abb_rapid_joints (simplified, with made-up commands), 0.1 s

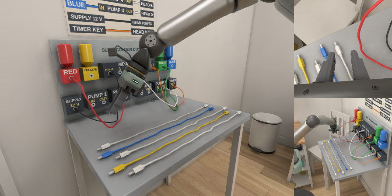R joints 36 47 70 109 -33 29 -27, 552 231 125, 21 54 -81, 93 -36 0, 26. Torso joints 433. Camera 127 422 287, 76 -58 -28, -61 -79 -4
MoveAbsJ [36.4,46.6,69.6,109.4,-33.1,28.6,-27.1], v10, fine, tool0;
g_MoveTo 26.5;
Set_torso [432.6];

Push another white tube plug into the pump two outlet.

MoveAbsJ [36.9,53.1,71.0,108.7,-35.3,32.0,-35.7], v300, fine, tool0;
